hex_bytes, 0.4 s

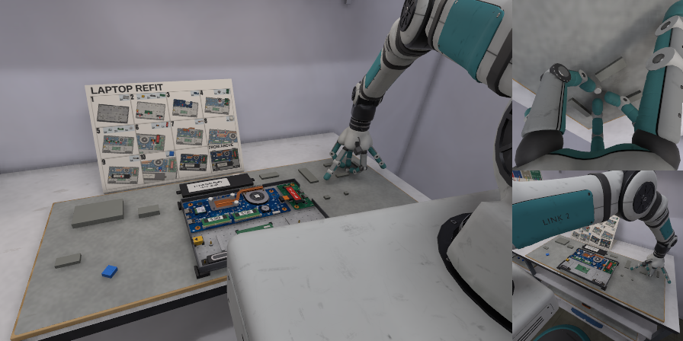R 331 480 818, 0 100 0, -37 0 93, 22, tips 0 -19 133, 111 -35 131, 11 15 132, -11 15 133, -113 -37 129. Base. Camera 501, 3 52 85, 100 -5 0

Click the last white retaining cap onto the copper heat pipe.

7FD7FE841800800800DC8800800800800800800800800800800800800800800800800800800
